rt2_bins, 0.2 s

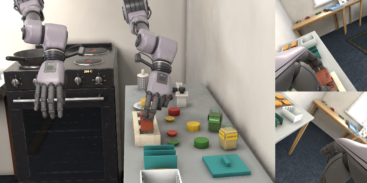R 620 41 983, 0 0 -100, 100 0 0, 96, tips 15 -12 123, 26 105 124, 5 106 125, -16 106 122, -40 102 103. L 575 302 936, -1 -27 -96, -100 1 1, 38, tips 16 -20 124, 23 -73 125, 5 -73 125, -12 -43 56, -28 -40 51. Base. Camera 1681 254 1352, -96 2 -30, 3 100 -2

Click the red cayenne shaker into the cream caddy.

0 128 128 128 128 128 128 0 128 128 128 128 128 128 128 128 128 128 128 128 128 128 128 128 128 117 128 128 127 194 128 128 128 128 128 128 128 128 128 128 128 128 128 128 128 128 128 128
